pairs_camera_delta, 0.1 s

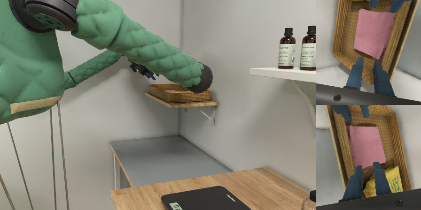R -14 -160 1564, 50 58 64, 69 -71 10, 19. L -46 -178 1660, 67 70 25, -70 71 -11, 19. Base. Camera 1360, 0 -98 -18

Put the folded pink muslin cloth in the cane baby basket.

R: position x=+1 y=+0 z=-1 rotation rx=-0.1 ry=-0.1 rz=+0.4 | L: position x=-1 y=+0 z=-1 rotation rx=+0.1 ry=+0.0 rz=+0.0 | base forward=+0 left=+0 turn_left=+0.0
